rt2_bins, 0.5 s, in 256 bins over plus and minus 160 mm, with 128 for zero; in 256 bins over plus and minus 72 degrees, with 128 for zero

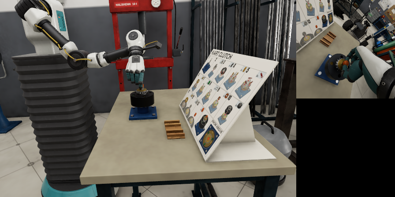R 532 -400 973, 0 0 -100, 1 -100 0, 5, tips 17 33 106, 18 60 108, 6 45 63, -10 42 56, -22 41 51. Base. Camera 577 -1161 1185, -2 95 -32, 100 0 -5

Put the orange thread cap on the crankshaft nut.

0 128 128 134 128 128 128 255 128 128 128 128 128 128 128 128 128 128 128 128 128 128 128 128 128 128
